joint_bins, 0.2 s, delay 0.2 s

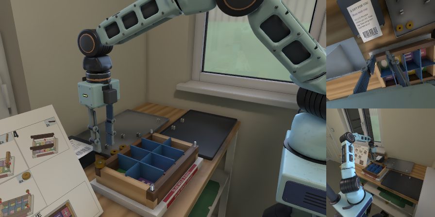R joints -44 45 -34 78 27 65 11, 566 232 910, 0 0 -100, -8 -100 0, 37. Torso joints 302. Base. Camera 128 668 1237, 45 -82 -35, -87 -49 2

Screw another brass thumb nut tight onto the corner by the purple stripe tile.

152 130 148 122 114 126 48 66 128 128 128 128
